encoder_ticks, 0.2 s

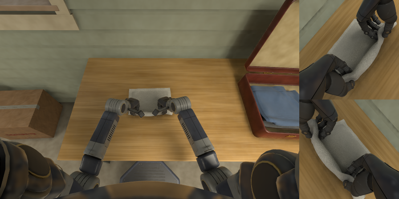R joints 14 5 -33 84 7 -58 -4, 440 -66 825, -13 -1 -99, 91 39 -13, 8, tips 15 37 124, 21 58 125, 4 63 125, -12 56 122, -28 58 109. L joints 46 1 -60 87 7 -58 -8, 430 92 826, -13 0 -99, -93 35 12, 7, tips 15 -38 123, 21 -59 125, 4 -61 125, -12 -56 122, -27 -58 109. Torso joints 716. Base. Head 1 60. Camera 99 1 1560, 50 1 -87, 2 -100 0
2203,2101,1673,3003,2132,1385,1997,8,15,37,124,21,58,125,4,63,125,-12,56,122,-28,58,109,2574,2059,1364,3043,2132,1383,1960,7,15,-38,123,21,-59,125,4,-61,125,-12,-56,122,-27,-58,109,716,0,0,2048,2060,2731

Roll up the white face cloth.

2192,2151,1670,2971,2168,1327,2015,8,15,37,124,21,57,125,4,62,125,-12,57,122,-27,59,109,2573,2144,1298,3018,2189,1335,2037,7,15,-37,124,21,-58,125,4,-61,125,-12,-56,122,-27,-57,109,716,0,0,2048,2061,2730
